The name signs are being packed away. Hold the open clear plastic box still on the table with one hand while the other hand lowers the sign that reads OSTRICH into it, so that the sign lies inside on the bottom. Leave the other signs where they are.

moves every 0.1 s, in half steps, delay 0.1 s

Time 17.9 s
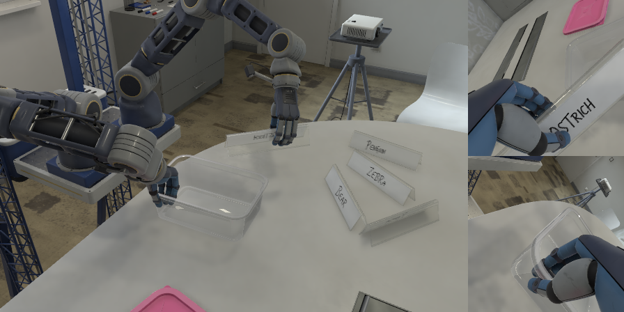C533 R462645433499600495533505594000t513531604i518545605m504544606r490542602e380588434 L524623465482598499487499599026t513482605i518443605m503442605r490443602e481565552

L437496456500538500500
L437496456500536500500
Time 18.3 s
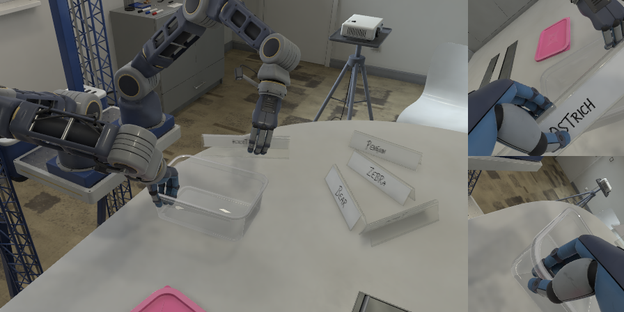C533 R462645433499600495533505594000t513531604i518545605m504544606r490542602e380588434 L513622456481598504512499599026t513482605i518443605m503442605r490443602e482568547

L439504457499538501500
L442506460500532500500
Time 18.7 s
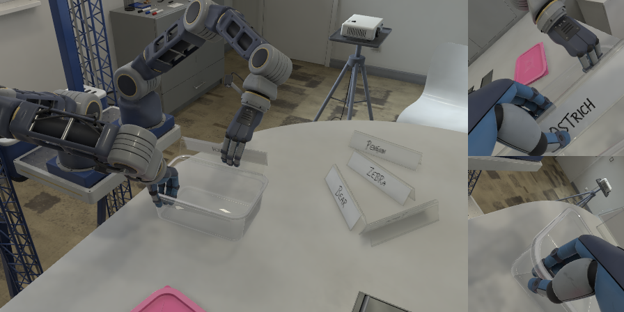C533 R462645433498600495533505594000t513531604i518545605m504544606r490542602e380588434 L500624447482598508539499592026t513482605i518443605m503442605r490443602e483573538

L471514481
L484508491
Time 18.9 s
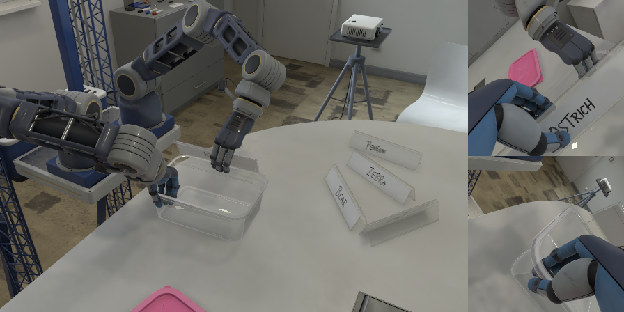C533 R462645433498600495533505594000t513531604i518545605m504544606r490542602e380588434 L494626443483598510544499590026t513482605i518443605m503442605r490443602e482575534

L493502499
hold
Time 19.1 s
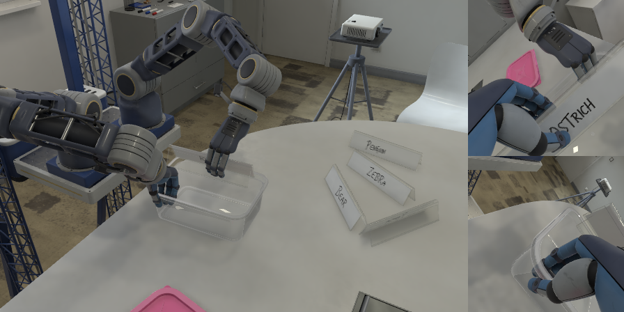C533 R462645433499600495533505594000t513531604i518545605m504544606r490542602e380588434 L493627442483598509544499590026t513482605i518443605m503442605r490443602e482575534

hold
L500514503499500501500
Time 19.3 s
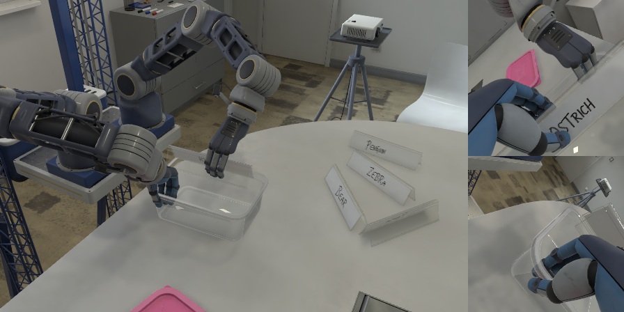C533 R462645433498600495533505594000t513531604i518545605m504544606r490542602e380588434 L493627442483598509544499590026t513482605i518443605m503442605r490443602e482575534

L501532501
L500548500497500500500
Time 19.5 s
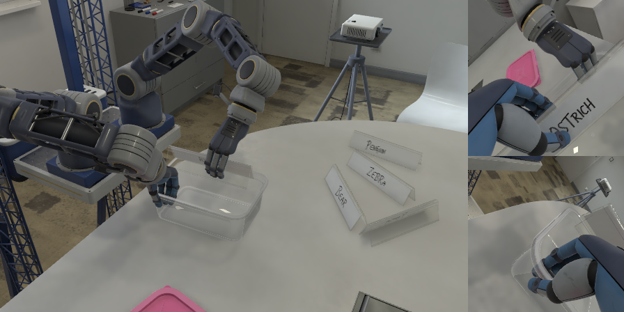C533 R462645433499600495533505594000t513531604i518545605m504544606r490542602e380589434 L493630442482598509544500590026t513482605i518443605m503442605r490443602e483576534

L499558501497500500500
L499562504
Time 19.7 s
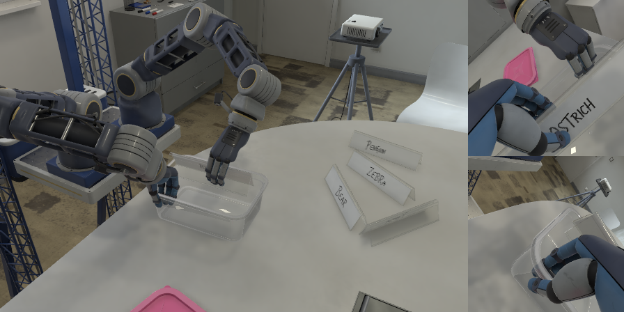C533 R462645433498600495533505594000t513531604i518545605m504544606r490542602e380589434 L493634442482598508544500590026t513482605i518443605m503442605r490443602e484577534

L499560504
L499554501
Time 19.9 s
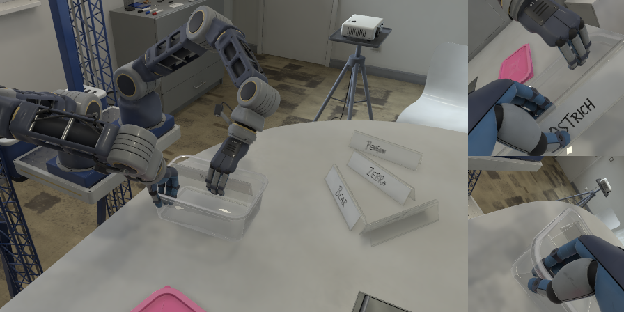C533 R462645433499600495533505594000t513531604i518545605m504544606r490542602e380589434 L493643442482598508544501590026t513482605i518443605m503442605r490443602e486580534

L499546501
L497534503
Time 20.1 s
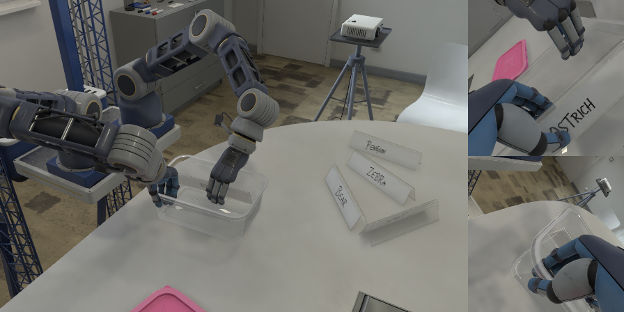C533 R462645433499600495533505594000t513531604i518545605m504544606r490542602e380588434 L493648442482598508544501590026t513482605i518443605m503442605r490443602e487581533

L497522503
L499514501
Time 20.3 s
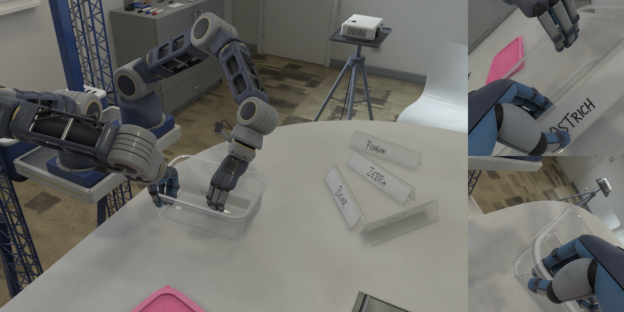C533 R462645433499600495533505594000t513531604i518545605m504544606r490542602e380588434 L493652442482598508544501590026t513482605i518443605m503442605r490443602e488583533

L499508501
hold
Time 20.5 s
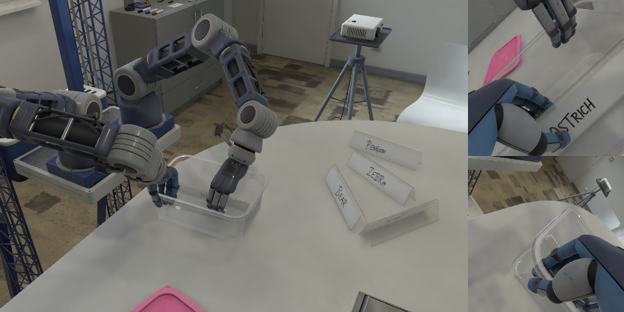C533 R462645433499600495533505594000t513531604i518545605m504544606r490542602e380588434 L493654442482598508544501590026t513482605i518443605m503442605r490443602e489584533

hold
Rt501513496i500494498
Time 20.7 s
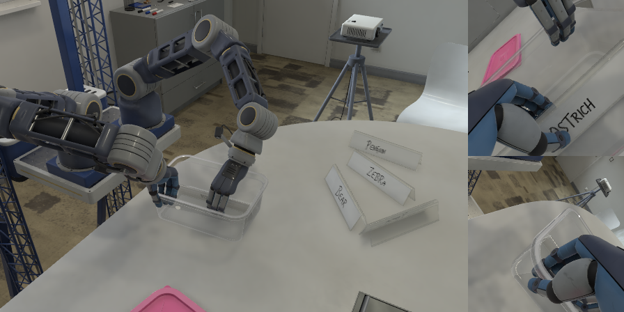C533 R462645433499600495533505594000t513531604i518545605m504544606r490542602e380588434 L493654442482598508544501590026t513482605i518443605m503442605r490443602e489584533

hold
L500498503t499489498i499506499m501503499r500502499
Lt500496500i500502500m500501500r500501500
L499496501t500501500i500499500m500499500r500499500
Lt500503500i500497500m500497500r500496500
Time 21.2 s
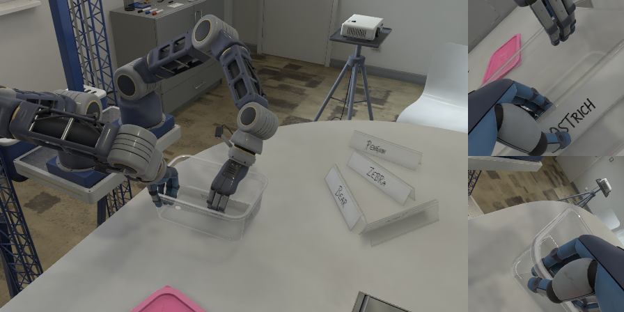C533 R462645433499600495533505594000t513531604i518545605m504544606r490542602e380589434 L493654442482598508544501590028t513483605i518443605m503442605r489443602e489584533

L499494501t500505500i500495500m500495500r500495500
L499482501t500510500i500489500m500489500r500490500
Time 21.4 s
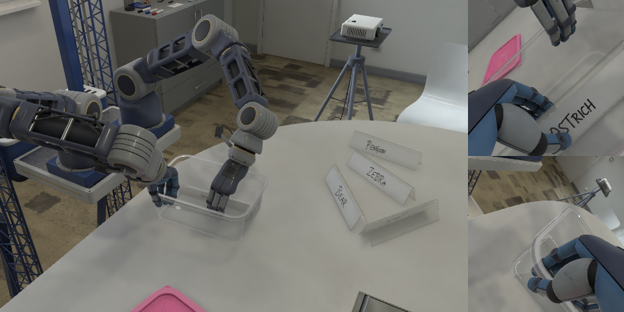C533 R462645433499600495533505594000t513531604i518545605m504544606r490542602e380589434 L493654442482598508544501590031t513484605i518441605m503440605r490440602e489584533

L497468503t500507500m500491500r500490500
L497450503t500503500
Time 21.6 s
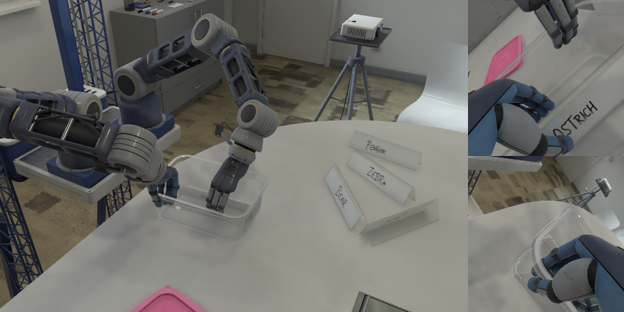C533 R462645433498600495533505594000t513531604i518545605m504544606r490542602e380589434 L493651442482598508544501590046t513491605i518433605m503432605r489433603e488582533

Rt500509497i499495498m500496498r500497498 L500436503
Rt500503499i500498499m500499499r500499500 L499424504
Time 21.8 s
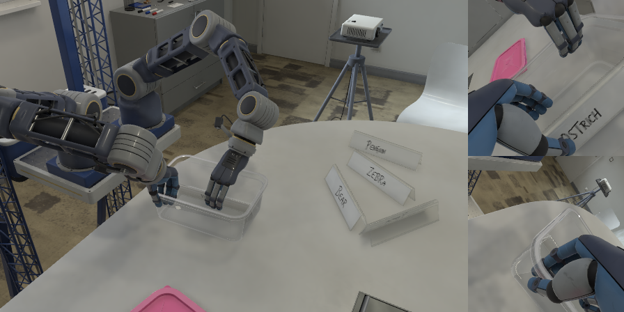C533 R462645433498600495533505594000t513531604i518545605m504544606r490542602e380589434 L493644442482598508543501590048t513491605i518431605m503430605r489430602e486580534

Rt500499500i500501500m500501500r500501500 L499416507
R497498500t500497500i500503500m500503500r500503500 L498414511
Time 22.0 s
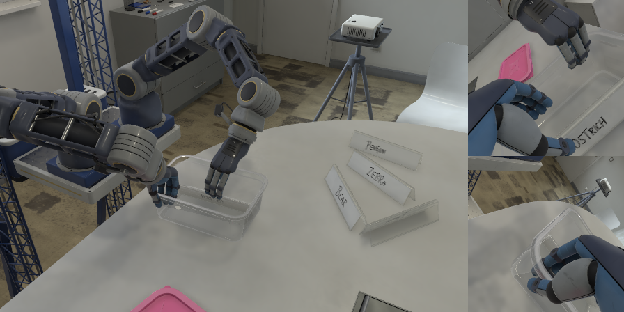C533 R462645433498600495533505594002t513530604i518545605m504544606r489543602e380589434 L493637443482598508544501590048t513491605i518431605m503430605r489430602e485578534

R497498497t500496500i500505500m500505500r500506501 L497416519
R496498496t500483500i501518500m500520499r500519500 L499420531
